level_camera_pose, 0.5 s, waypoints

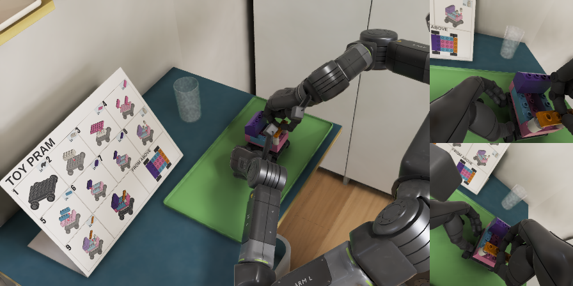R 94 922 941, -3 100 3, -81 -4 58, 0, tips 17 38 106, 19 54 107, 7 45 63, -10 43 56, -22 42 51. L 32 993 917, 39 64 66, 90 -10 -43, 43, tips 16 -18 125, 23 -77 125, 6 -76 125, -10 -40 66, -21 -39 60. Base. Camera 1034, -6 71 70, 100 8 0
R523731485497600503419496558000t500500500i500500500m500500500r500500500l500500500 L508748479539564566590490457043t500500500i500500500m500500500r500500500l500500500 B500500500

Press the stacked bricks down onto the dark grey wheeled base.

R523732485502600504420499560000t501506497i501495497l501500500 L508749479538564566590490458043t493501499m500501500r500500499l501500499
